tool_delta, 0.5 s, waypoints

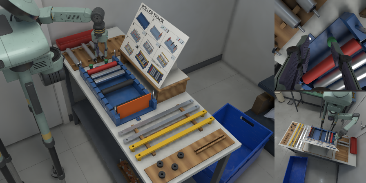R -202 972 1369, 0 100 0, 98 0 -21, 40. Base. Camera 1076, 1 68 73, 100 -1 0

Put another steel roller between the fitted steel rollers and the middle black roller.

R600438501501501435500 B500500500
